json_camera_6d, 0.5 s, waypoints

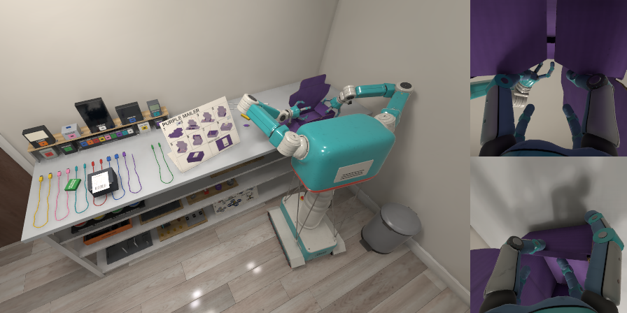R 656 -331 1553, -20 28 94, -68 65 -34, 31, tips 0 -16 119, 73 0 121, 0 28 122, -54 0 118. L 466 -313 1477, 88 -26 40, -39 8 92, 74, tips 0 44 123, 44 0 124, 0 -44 123, -44 0 123. Base. Camera 973, 0 -69 -73
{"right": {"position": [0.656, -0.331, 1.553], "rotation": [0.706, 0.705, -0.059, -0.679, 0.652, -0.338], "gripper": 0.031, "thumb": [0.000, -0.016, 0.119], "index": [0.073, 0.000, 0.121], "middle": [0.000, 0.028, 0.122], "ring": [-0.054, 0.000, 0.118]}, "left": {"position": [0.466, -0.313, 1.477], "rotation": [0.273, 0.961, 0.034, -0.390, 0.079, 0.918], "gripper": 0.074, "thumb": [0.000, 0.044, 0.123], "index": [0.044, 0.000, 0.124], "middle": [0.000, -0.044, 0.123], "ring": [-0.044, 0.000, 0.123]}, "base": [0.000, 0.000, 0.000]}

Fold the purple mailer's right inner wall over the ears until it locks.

{"right": {"position": [0.661, -0.322, 1.549], "rotation": [0.380, 0.918, -0.116, -0.896, 0.335, -0.290], "gripper": 0.022, "thumb": [0.000, -0.012, 0.117], "index": [0.073, 0.000, 0.121], "middle": [0.000, 0.024, 0.122], "ring": [-0.054, 0.000, 0.118]}, "left": {"position": [0.465, -0.312, 1.480], "rotation": [0.276, 0.961, 0.033, -0.389, 0.080, 0.918], "gripper": 0.079, "thumb": [0.000, 0.048, 0.123], "index": [0.056, 0.000, 0.121], "middle": [0.000, -0.044, 0.123], "ring": [-0.044, 0.000, 0.123]}, "base": [0.000, 0.000, 0.000]}
